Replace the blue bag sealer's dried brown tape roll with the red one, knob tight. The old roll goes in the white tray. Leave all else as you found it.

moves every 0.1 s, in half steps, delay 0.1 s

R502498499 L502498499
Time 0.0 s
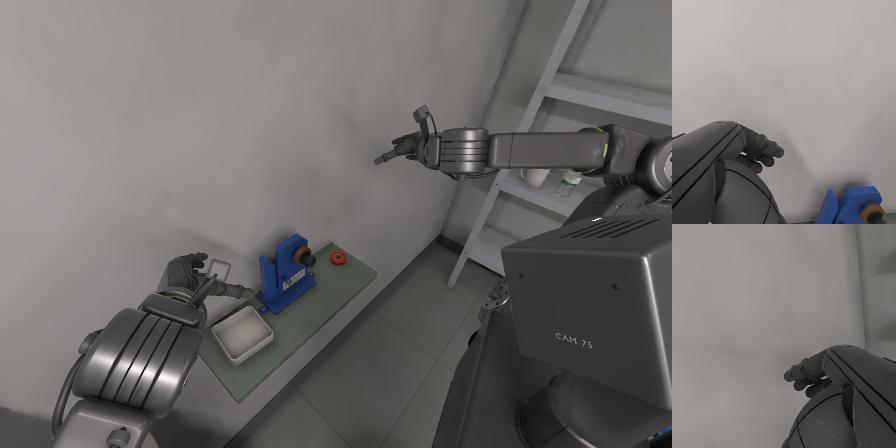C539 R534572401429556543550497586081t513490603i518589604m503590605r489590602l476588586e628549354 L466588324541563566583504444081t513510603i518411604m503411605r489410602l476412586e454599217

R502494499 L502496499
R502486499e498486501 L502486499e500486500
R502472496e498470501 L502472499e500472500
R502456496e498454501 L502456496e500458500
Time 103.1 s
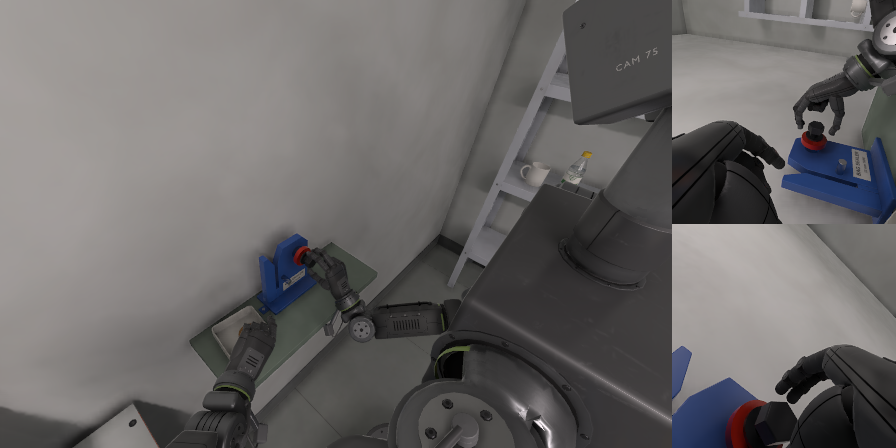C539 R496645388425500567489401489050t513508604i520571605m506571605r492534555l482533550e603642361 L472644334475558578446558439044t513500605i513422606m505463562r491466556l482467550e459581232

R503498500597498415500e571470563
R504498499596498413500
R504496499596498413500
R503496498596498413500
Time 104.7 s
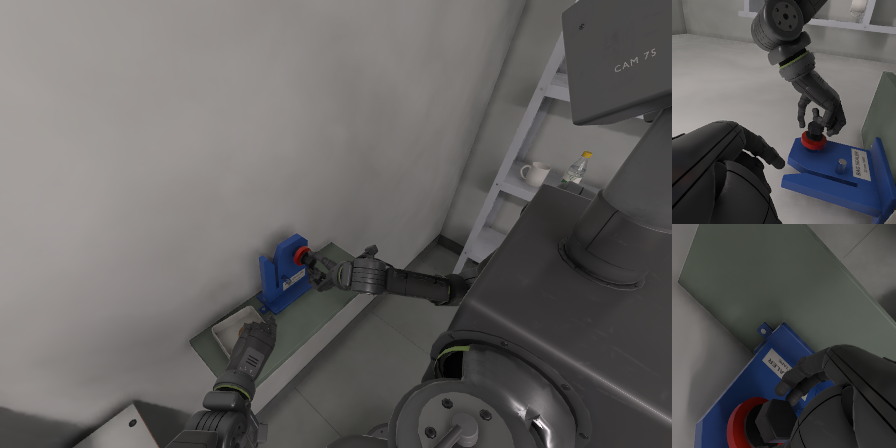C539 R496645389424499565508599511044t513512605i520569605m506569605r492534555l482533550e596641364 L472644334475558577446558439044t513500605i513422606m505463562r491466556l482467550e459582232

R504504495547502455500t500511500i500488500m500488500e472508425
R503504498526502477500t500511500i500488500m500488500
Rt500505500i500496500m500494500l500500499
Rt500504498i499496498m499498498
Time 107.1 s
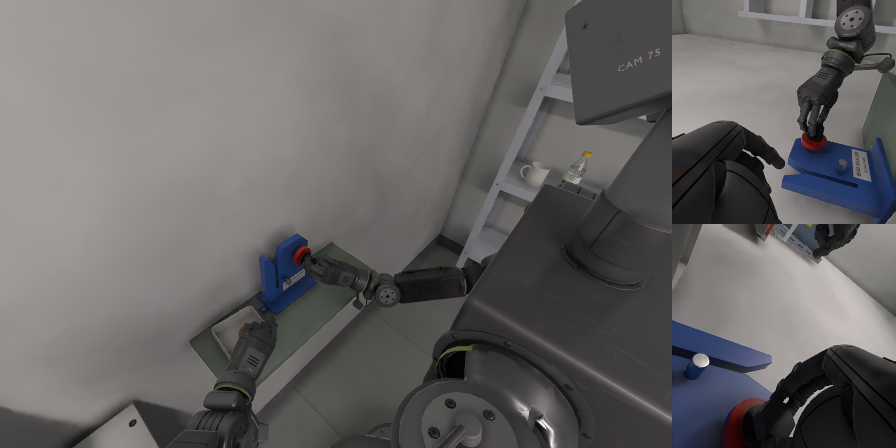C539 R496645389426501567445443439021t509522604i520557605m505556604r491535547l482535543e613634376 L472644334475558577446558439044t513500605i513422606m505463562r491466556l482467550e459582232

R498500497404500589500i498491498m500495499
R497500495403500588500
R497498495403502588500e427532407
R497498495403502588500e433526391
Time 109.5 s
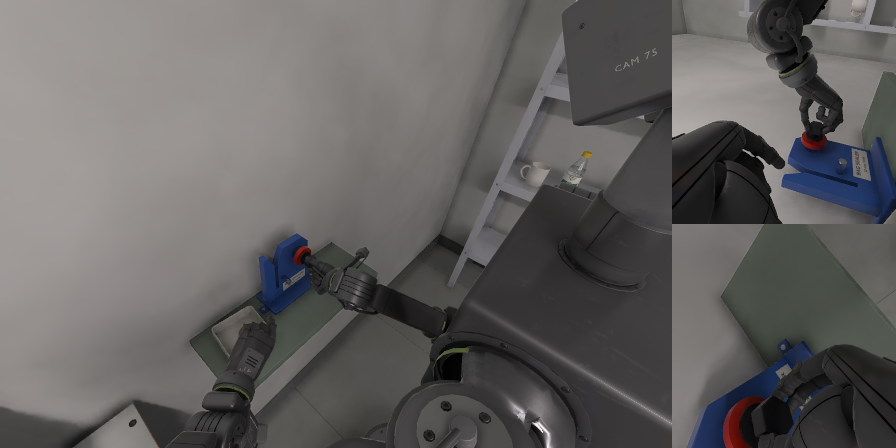C539 R496645388425501567523594524021t513523604i520558605m505556605r492536547l482535543e591644341 L472644334475558578446558439044t513500605i513422606m505463562r491466556l482467550e459581232

hold
R504498502505500497500t504516495i498491497
R505498504510498493500t502507498i499496499m500499499
R505498504511498492500t500499500i500501500m500501500
R505498504511498492500t500499500
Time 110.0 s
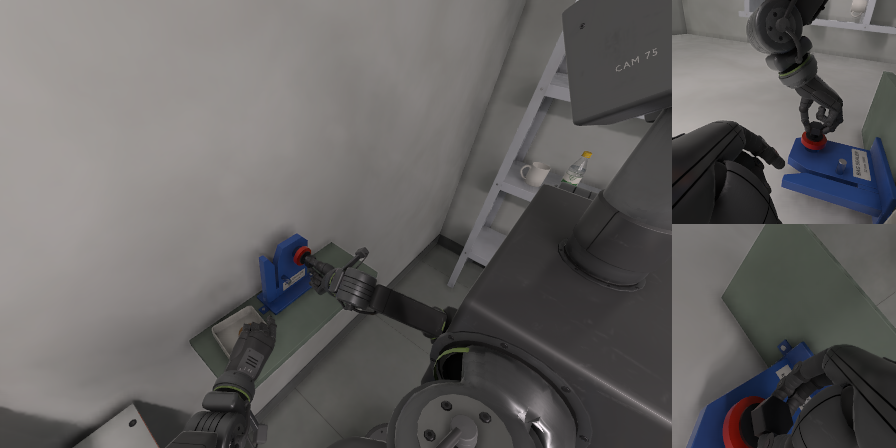C539 R496645388425501567524594526022t513523604i520558605m505556605r492536547l482535543e591644341 L472644334475558578446558439044t513500605i513422606m505463562r491466556l482467550e459581232

R505498504510500493500t500499500i500502500m500502500
R502498503513500491500t501499500i500503500m500503500
R501496502525500480500t501496500i500505500m500505500
R501498502539500465500t501489500i500509500m500512500r500500501l501498502e484498501
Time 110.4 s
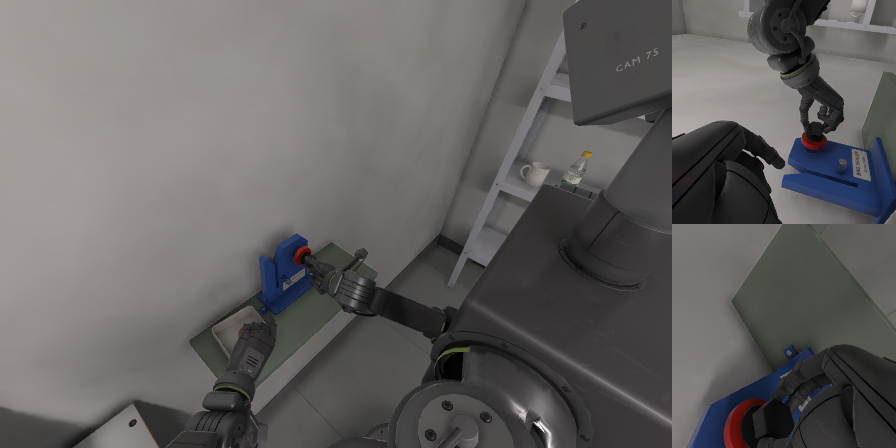C539 R496645388425501566528591531027t512520604i520560605m505558605r492536547l482535543e591644342 L472644334475558578446558439044t513500605i513422606m505463562r491466556l482467550e459581232

R503498500561500445500t501487500i500509500m500514500r500498505l500499504
R502500499582500428500t500491500m500508500r500499504e479498508
R502498499594500417500r500499506l500500503e481498508
R502498499597500412500r500499504l500500503e485498503
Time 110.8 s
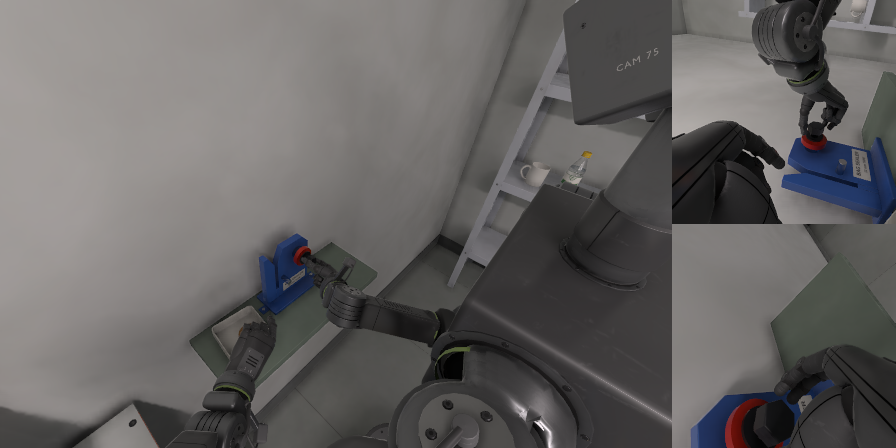C539 R496645389425500566552563558050t513508604i520569605m505572605r492535550l482533546e588643343 L472644334475558578446558439044t513500605i513422606m505463562r491466556l482467550e459581233

R502496499597500412500r500499504e493498500
R503498500598500414500r500500502e500500497
R503498498597500415500t500501500r500500501l500500501e509502496
R503500498598498414500l501499501e519502506
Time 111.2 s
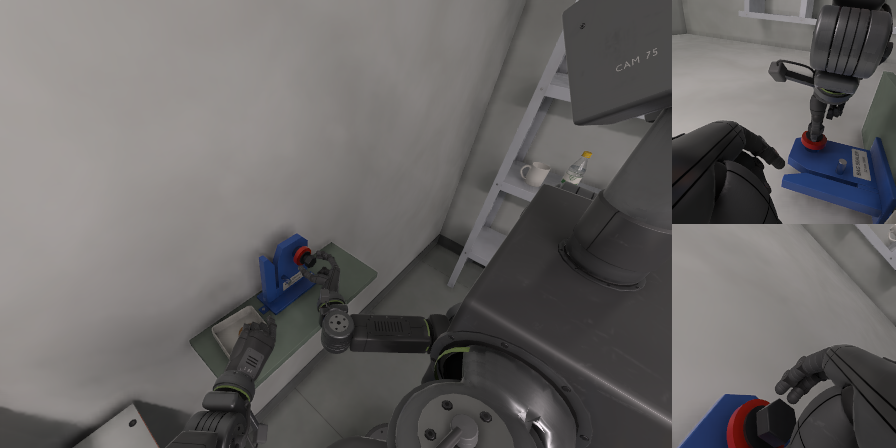C539 R496645389425501567566486574051t513507604i520570605m505571605r492534555l482533549e586643343 L472644334475558578446558439044t513500605i513422606m505463562r491466556l482467550e459581232

R502500499597498412500
R503500500597500412500
R503500500597500415500
R503500500597498415500
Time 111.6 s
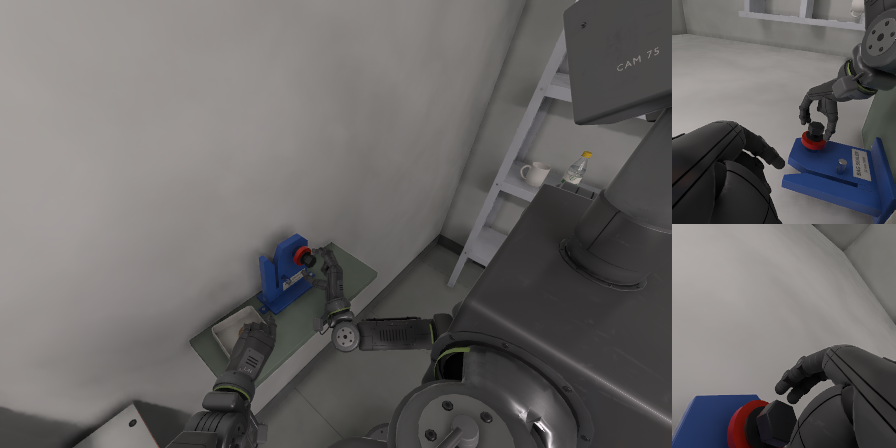C539 R496645388426501567533413537050t513508604i520570605m505571605r492534555l482533550e593643350 L472644334475558578446558439044t513500605i513422606m505463562r491466556l482467550e459581233

R503500500598498414500
R504498502598498414500e573482580
R506498501598498414500
R504498499597498412500
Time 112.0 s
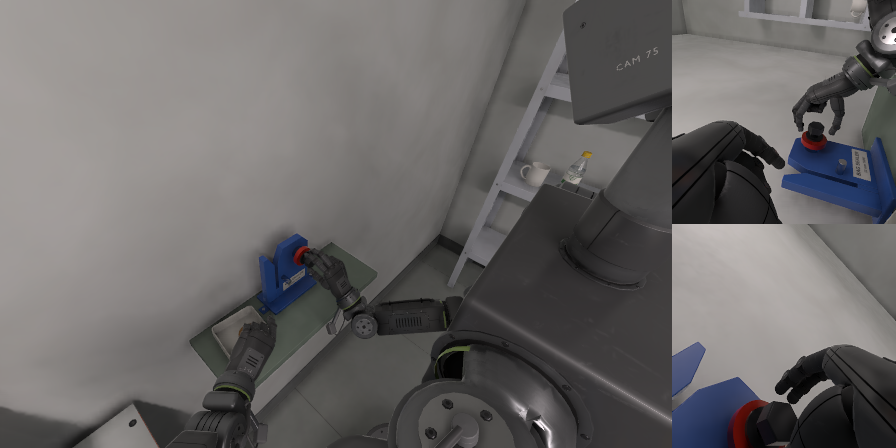C539 R495645388426500567487402486050t513508604i520570605m505571605r492534555l482532550e602642360 L472644334475558578446558439044t513500605i513422606m505463562r491466556l482467550e459581232

R504498499597498412500
R504496499597498412500
R503496500597498412500
R502496499597498412500
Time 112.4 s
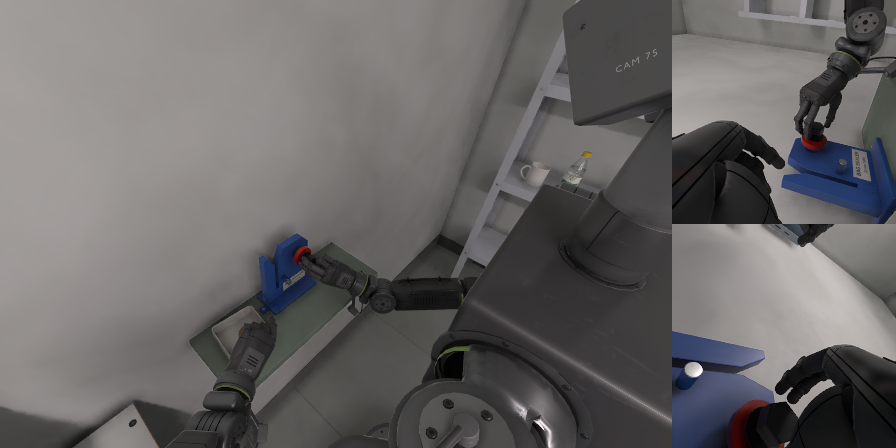C539 R496646388425500567444447437050t513508604i520570605m505571605r492534555l482532550e614637369 L472644334475558578446558439044t513500605i513422606m505463562r491466556l482467550e459582232

R503496498597498412500
R504498499597500412500e486510483
R504498502596500413500
R504498502596500413500e450510501
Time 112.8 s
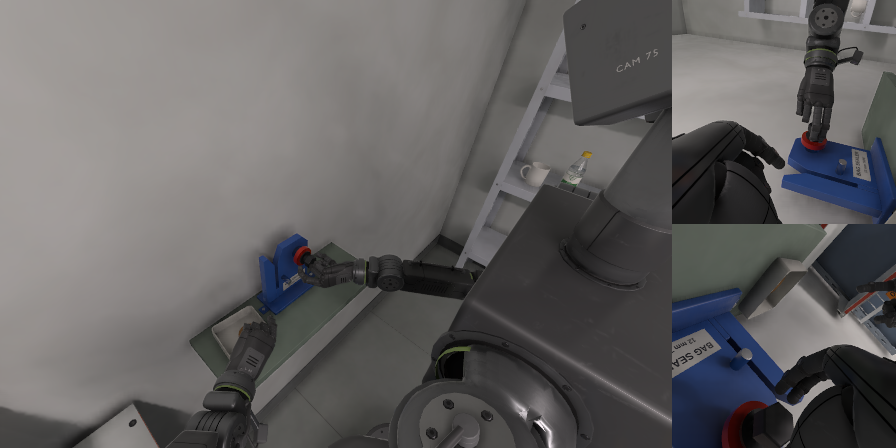C539 R496645388425499566436526427050t513508604i520570605m505571605r492534555l482532550e617637368 L472644334475558578446558439044t513500605i513422606m505463562r491466556l482467550e459582232

R504498502596502413500
R504498502597502412500t500501500i500499500m500498500
R503498500597502412500t500506500i500497500e414502514
R503498500597502412500t500503500e413510483
